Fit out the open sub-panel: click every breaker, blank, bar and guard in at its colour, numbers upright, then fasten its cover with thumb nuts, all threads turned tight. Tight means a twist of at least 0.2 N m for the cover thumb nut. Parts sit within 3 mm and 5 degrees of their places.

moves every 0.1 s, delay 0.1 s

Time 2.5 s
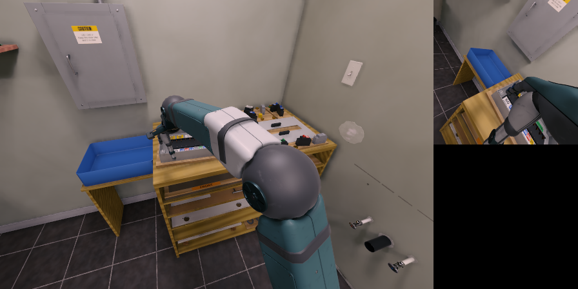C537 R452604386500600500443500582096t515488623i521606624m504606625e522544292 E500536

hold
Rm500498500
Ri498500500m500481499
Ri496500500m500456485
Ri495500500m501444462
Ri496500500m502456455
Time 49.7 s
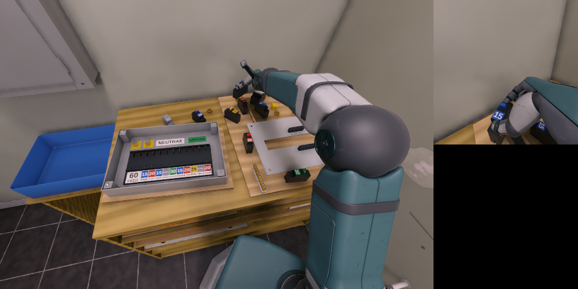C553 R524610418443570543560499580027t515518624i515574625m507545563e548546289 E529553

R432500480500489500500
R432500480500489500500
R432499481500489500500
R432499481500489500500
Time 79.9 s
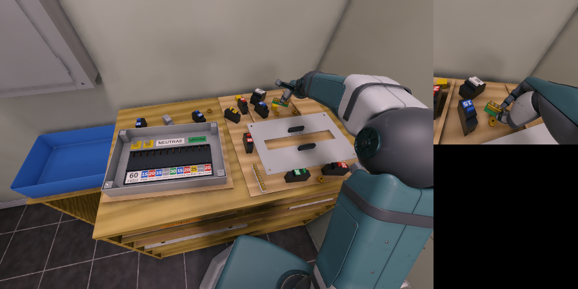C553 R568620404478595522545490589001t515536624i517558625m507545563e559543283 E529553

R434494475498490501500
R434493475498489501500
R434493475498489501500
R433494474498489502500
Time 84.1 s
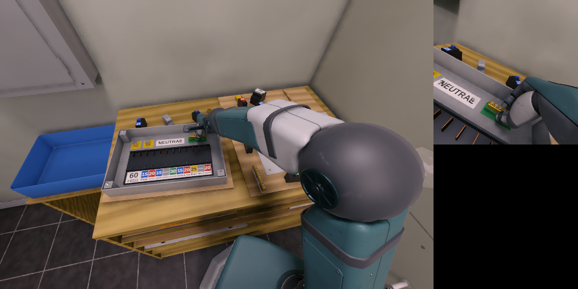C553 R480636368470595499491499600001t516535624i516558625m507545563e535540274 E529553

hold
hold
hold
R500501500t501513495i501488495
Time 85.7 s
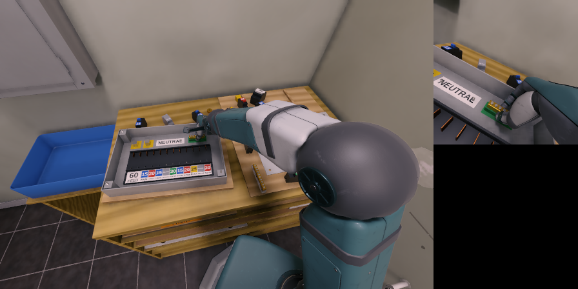C553 R480637368470595499491498600001t516536624i516557625m507545563e535540275 E529553

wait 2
Rt500507498i501493498
Rt500500499i500499500
Rt500498500i500502500
Rt500496500i499504500
Rt500495500i499506499m500500502
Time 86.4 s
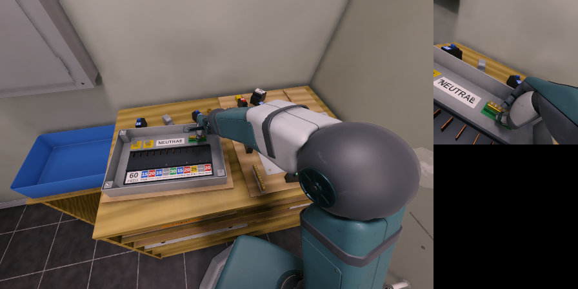C553 R480637368470595499491499600002t516534624i516558626m507545563e535540274 E529553

Rm500497504
Rm500499505
Ri500501500m500499508
hold
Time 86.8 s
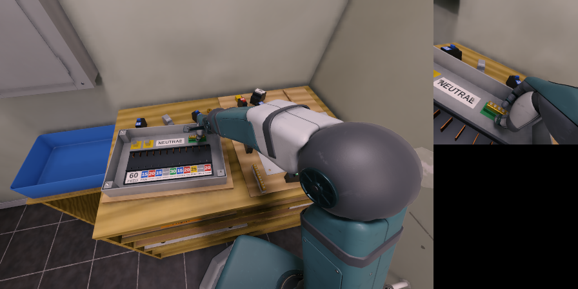C553 R480636368470595499491499600009t515530624i515564625m507544565e535540274 E529553

hold
R500494499m499500502
R500488499m499500502
R500485500
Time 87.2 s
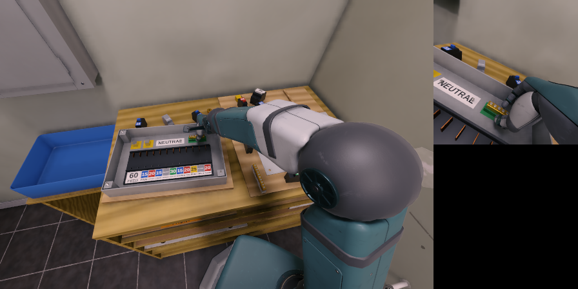C553 R480636368470595499491499600010t515529624i515564625m507543572e535539274 E529553

R500486500m500500502
R500491500
hold
hold
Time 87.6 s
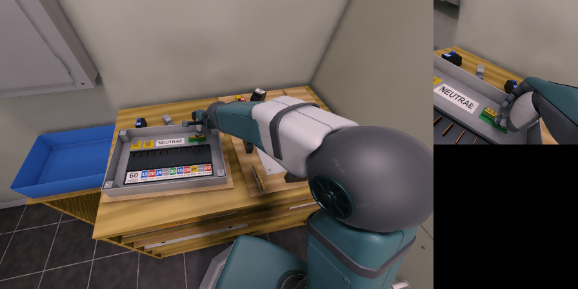C553 R480630368470595499491498600010t515529624i515564625m506543574e536538272 E529553

hold
R500499500
R500496500e500496500
R501491500e500491500
R501486500e500486500
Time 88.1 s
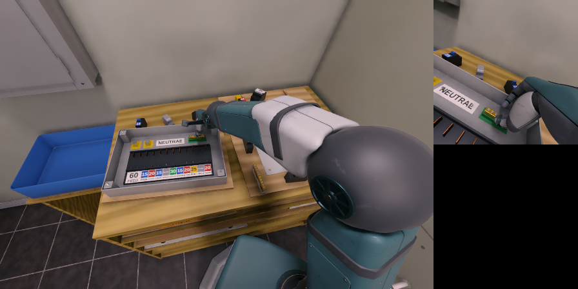C553 R480630368470595499491499600010t515529624i515564625m506543574e537538272 E529553

R500483500e500482500
R500479500e500479500
R500476500e501478499
R500473500e501478498
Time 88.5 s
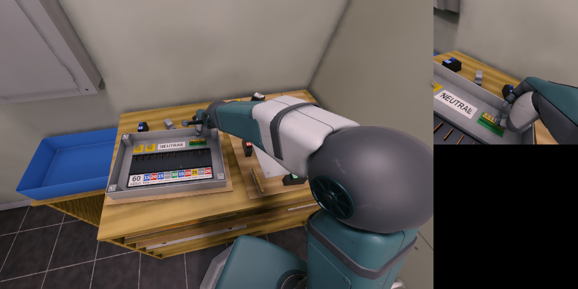C553 R480630368470595499491499600010t515529624i515564625m506543574e537537272 E529553

R500476500e501478499
R500478500e500478499
R501479500e500478500
R500478500e500478500
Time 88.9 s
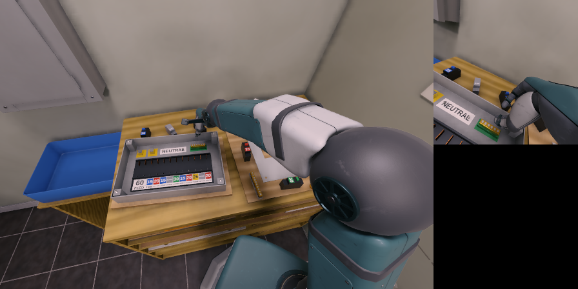C553 R480629368470595499491498600010t515529624i515564625m506543574e537537271 E529553

R500478500e500478499
R500479500e500479500
R501480500e500479500
R500479500e500479500
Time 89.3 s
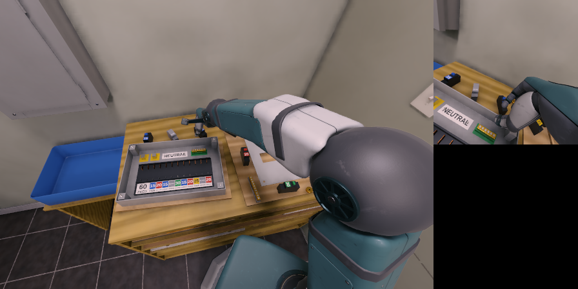C553 R480628368470595499491499600010t515529624i515564625m506543574e537538271 E529553

R500479500e500479500
R500478500e500479499
R500479499e500479499
R500480500e500479500
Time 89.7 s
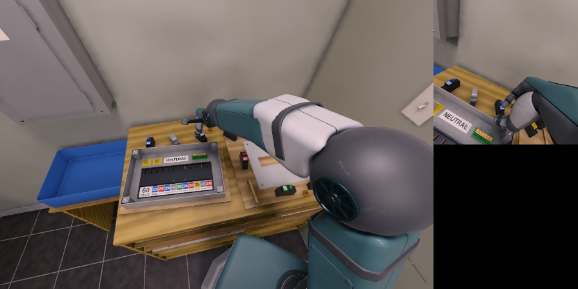C553 R480628368470595499491499600010t515529624i515564625m506543574e537538271 E529553

R500479500e500479500
R501480500e500479500
R501479500e500479500
R500479500e500479500
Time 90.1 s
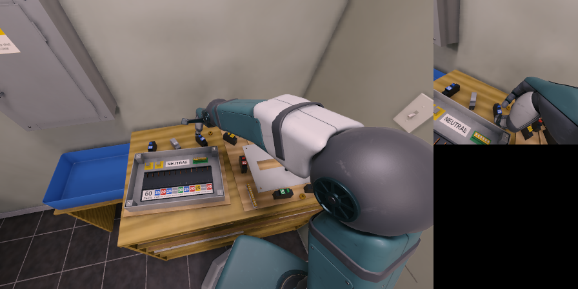C553 R480628368470595499491499600010t515529624i515564625m506543574e537538271 E529553

R500479500e500479500
R500479500e500479500
R500480500e500479500
R500479500e500479500
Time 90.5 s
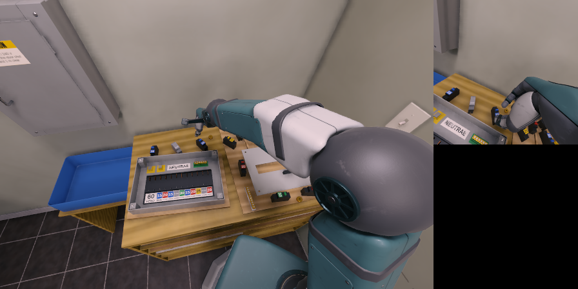C553 R480628368470595499491499600010t515529624i515564625m506543574e537538271 E529553

R500479500e500479500
R500480500e500479500
R500481499e500479500
R500483500e499480501
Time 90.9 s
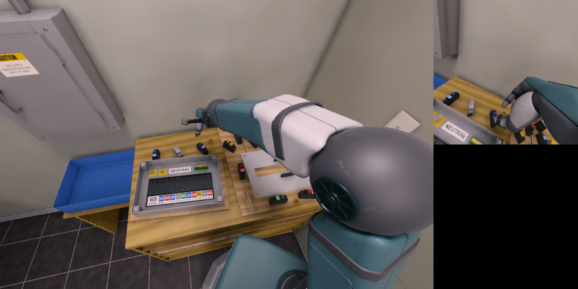C553 R480629368470595499491499600010t515529624i515564625m506543574e537538271 E529553

R501487500e499483502
R501492500e500489501
hold
hold
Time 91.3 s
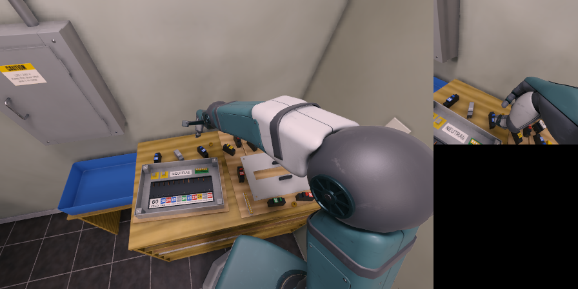C553 R480630368470595499491499600010t515529624i515564625m506543574e537538272 E529552

hold
hold
hold
B496500503
B486500513
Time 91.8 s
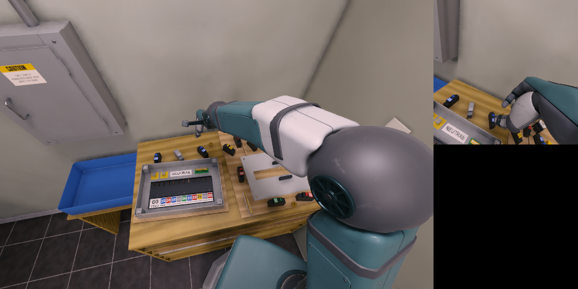C553 R480630368470595499491499600010t515529624i515564625m506543574e537538272 E529553

B472499526
R497498496 B457499539
B447498547
B441497552
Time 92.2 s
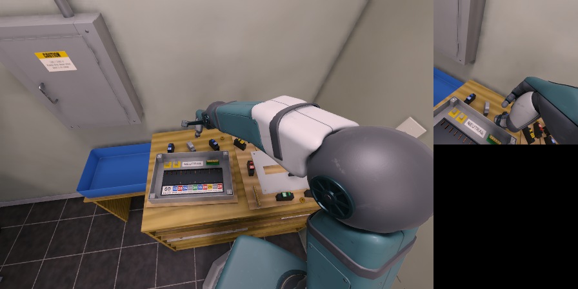C553 R480630368470595498491499600010t515529624i515564625m506543574e539538274 E529552

B441497553
R501500500 B444498548
B452498541
B464499532
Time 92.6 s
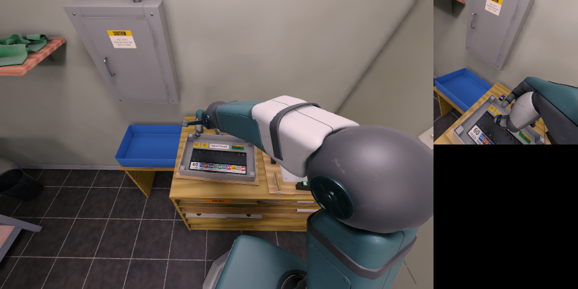C553 R480630368470595499491498600010t515529624i515564625m506543574e537538272 E529553

B478499519
B494500509
R502501503 B506500513
B516500527
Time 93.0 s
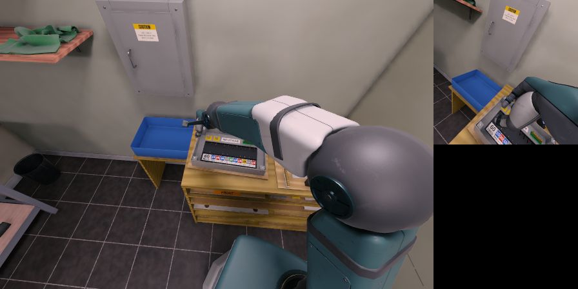C553 R481630368470595499491498600010t515529624i515564625m506543574e537538272 E529553

B524501544
R498499499 B531501559
B535502567
B537502572
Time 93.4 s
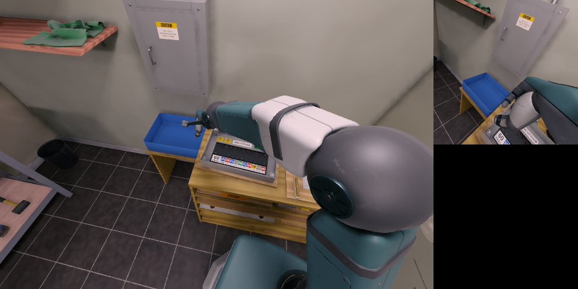C553 R480630368470595499491499600010t515529624i515564625m506543574e537538270 E529553

B537502571
R499500499 B535502566
B531502559
R500500500 B524501546
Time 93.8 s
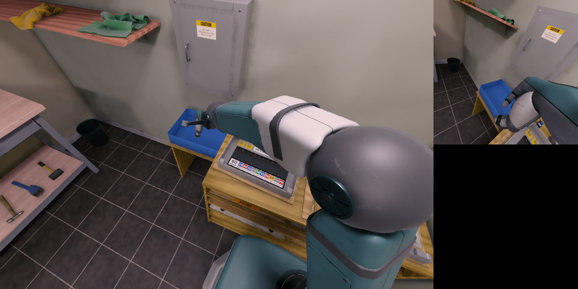C553 R480630368470595499491499600010t515529624i515564625m506543574e537538270 E529553

B516501530
R501499499 B507500513
R502499499
R501499499
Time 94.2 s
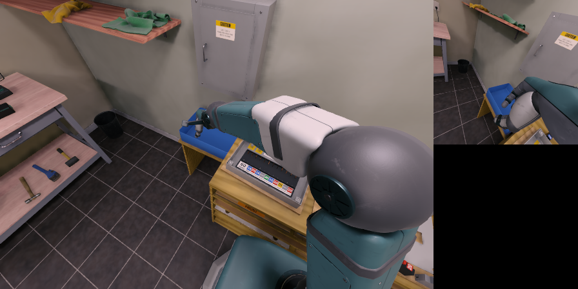C553 R480630368470595499491499600010t515529624i515564625m506543574e536538271 E529553

hold
hold
hold
hold
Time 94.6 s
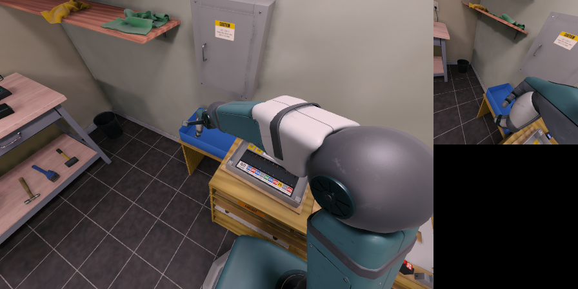C553 R480630368470595499491499600010t515529624i515564625m506543574e537538271 E529553

E499500
E485501
E458501
E423502
E392503
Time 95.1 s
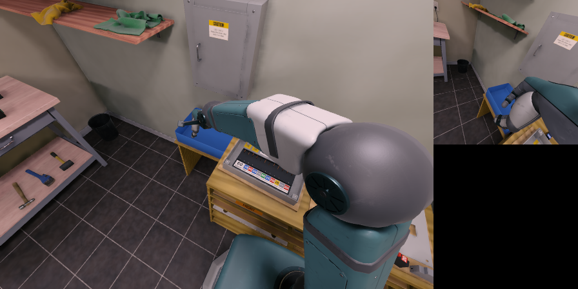C553 R477630368470595498488499599010t515529624i515564625m506543574e535538273 E527553

E371503
E364503
E373503
E396502
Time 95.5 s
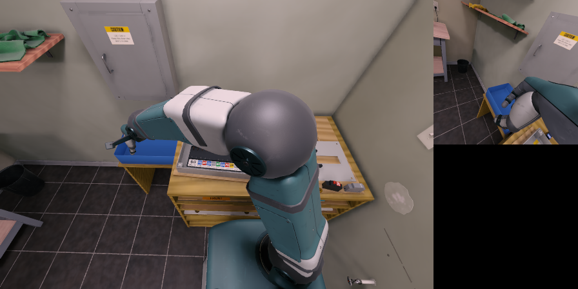C553 R413630338475595483441499580010t515529624i515564625m506543574e511538285 E497553

E431502
hold
hold
hold
